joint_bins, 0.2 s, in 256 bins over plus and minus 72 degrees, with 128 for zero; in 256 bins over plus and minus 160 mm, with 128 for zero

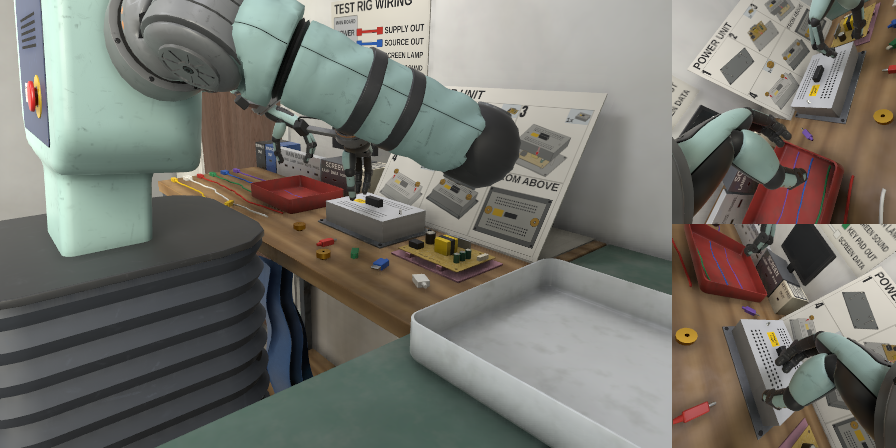R joints 60 41 -61 124 65 -96 87, 415 -25 912, -1 0 -100, 86 51 -1, 33, tips 12 16 105, 20 62 105, 6 62 105. L joints 42 73 -42 134 75 -73 60, 414 193 941, 0 -1 -100, -85 52 0, 40, tips 12 -13 104, 20 -66 105, 5 -66 105. Torso joints 254. Base. Camera -141 -713 1144, 56 76 -32, 80 -60 -1

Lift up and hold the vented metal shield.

134 115 127 113 131 107 159 105 128 128 128 128 128 128 128 128 128 128 129 129 127 128 128 130 126 128 128 128 128 128 128 128 128 128 128 128 128 128
